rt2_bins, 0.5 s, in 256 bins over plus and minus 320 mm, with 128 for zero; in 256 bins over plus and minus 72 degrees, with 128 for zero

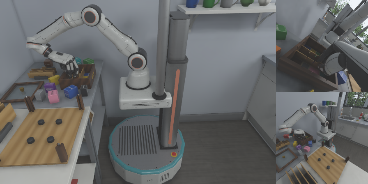R 506 -78 847, -18 0 -98, -98 3 18, 0, tips 21 55 176, 34 74 178, 8 75 177, -14 61 80, -31 59 72. Base. Camera 106 1062 1441, -3 -83 -55, -100 5 -1

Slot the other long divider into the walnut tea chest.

0 128 128 128 128 128 128 246 127 118 131 129 133 130 128 133 130 128 128 128 128 128 128 128 128 128
